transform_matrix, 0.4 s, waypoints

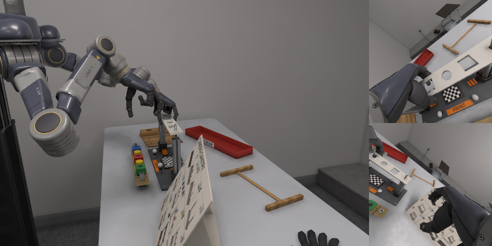R 431 -212 1103, 0 0 -100, 100 2 0, 67, tips 15 6 125, 24 88 125, 7 87 125, -10 40 66, -21 39 60. L 555 96 973, -3 -2 -100, -100 -5 3, 33, tips 14 -21 124, 24 -71 125, 6 -66 125, -10 -43 56, -22 -42 51. Base. Camera 372 -1140 1340, 20 94 -29, 98 -21 -2
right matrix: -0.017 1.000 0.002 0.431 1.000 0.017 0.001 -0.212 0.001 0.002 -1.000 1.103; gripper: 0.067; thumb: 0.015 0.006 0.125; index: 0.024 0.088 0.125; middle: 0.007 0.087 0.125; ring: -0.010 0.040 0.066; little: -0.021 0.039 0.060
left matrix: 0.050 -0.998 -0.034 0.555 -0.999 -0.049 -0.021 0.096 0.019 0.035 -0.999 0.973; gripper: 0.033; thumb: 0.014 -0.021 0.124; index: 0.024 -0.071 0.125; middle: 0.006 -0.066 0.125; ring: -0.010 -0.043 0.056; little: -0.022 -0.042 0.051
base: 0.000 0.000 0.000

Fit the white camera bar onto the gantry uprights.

right matrix: -0.017 1.000 0.002 0.431 1.000 0.017 0.000 -0.212 0.000 0.002 -1.000 1.103; index: 0.024 0.087 0.126
left matrix: 0.049 -0.998 -0.032 0.555 -0.999 -0.048 -0.020 0.096 0.018 0.033 -0.999 0.951; gripper: 0.018; thumb: 0.016 -0.033 0.122; index: 0.022 -0.063 0.124; middle: 0.007 -0.063 0.125; little: -0.021 -0.041 0.052
